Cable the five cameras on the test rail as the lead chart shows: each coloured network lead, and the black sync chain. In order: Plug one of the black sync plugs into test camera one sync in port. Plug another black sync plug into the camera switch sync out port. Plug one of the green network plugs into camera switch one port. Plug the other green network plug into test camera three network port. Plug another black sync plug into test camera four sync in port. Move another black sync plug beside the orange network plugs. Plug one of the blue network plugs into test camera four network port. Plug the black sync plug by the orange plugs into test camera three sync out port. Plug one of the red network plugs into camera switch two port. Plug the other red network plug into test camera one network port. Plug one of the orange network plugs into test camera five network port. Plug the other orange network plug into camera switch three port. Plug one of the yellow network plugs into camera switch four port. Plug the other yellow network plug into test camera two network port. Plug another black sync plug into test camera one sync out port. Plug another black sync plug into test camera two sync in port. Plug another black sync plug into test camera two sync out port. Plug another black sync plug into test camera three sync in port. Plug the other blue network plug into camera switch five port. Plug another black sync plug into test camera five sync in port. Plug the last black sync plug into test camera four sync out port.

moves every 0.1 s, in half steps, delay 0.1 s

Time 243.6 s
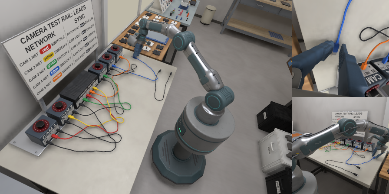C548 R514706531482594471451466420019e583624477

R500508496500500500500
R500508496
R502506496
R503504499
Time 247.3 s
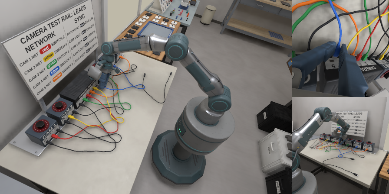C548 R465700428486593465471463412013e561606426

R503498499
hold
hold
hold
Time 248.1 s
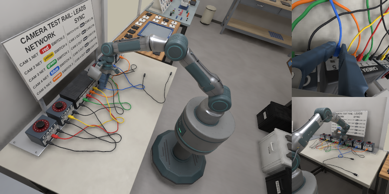C548 R465701428485593465471463412013e561607426

R496494507500502500500
R495496506
R494496503
R492496503
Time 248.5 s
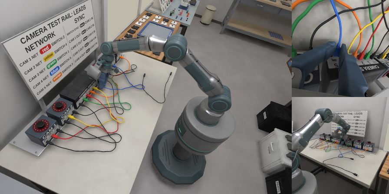C548 R464701429485593465470462412013e560608427

R492496503
R492498503
R492498503
R489498503
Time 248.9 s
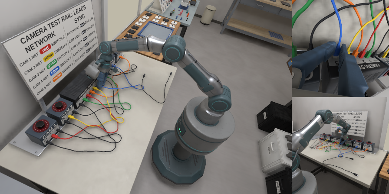C548 R462701430485593465470462412013e559610427

R489498503
R489498503
R486498504
R486498504
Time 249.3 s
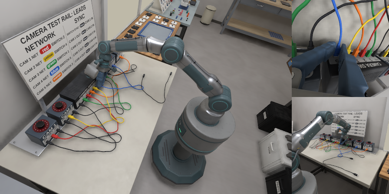C548 R461700430486593465470463412013e557612428

hold
hold
hold
R497498501
R500498500502500501510
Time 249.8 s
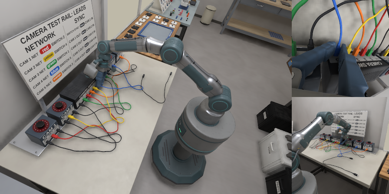C548 R460700431486593465470463412013e557613428

R502498501502500501504
R502494501
R502482501
R508466502500500500514
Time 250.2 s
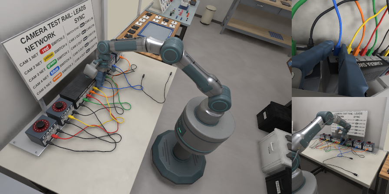C548 R460700431486593466470463412017e557613428

R531456510500506500500
R556456523500516500500
R580466545500532500500
R599484561501548498500
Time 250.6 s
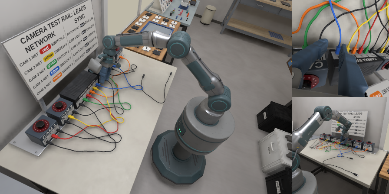C548 R468692435482593467462463415034e563604428

R606496569501560498500
R603500570501566498500
R601500569500568496500
R600500568500568496500
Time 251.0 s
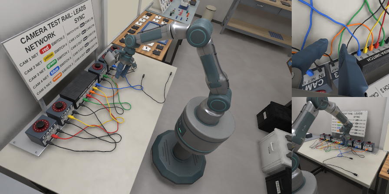C548 R490692450470593478428463441034e582586430

R600500568502570496500
R601500569502570496500
R603500570500566496500
R605504571500562496500
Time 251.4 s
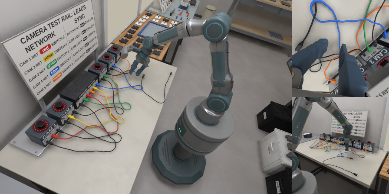C548 R512692465464593495408464486034e598575429

R596510566502552496500
R583518557502540496500
R554530540501526498500
R526536523501512498500
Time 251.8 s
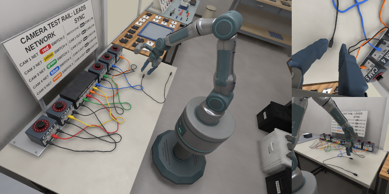C548 R532695479466594507408465520034e609571429

R509526509
hold
hold
hold
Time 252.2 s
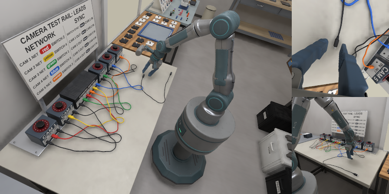C548 R533700481466594508409466522034e607573432

hold
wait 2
R500498500
hold
hold
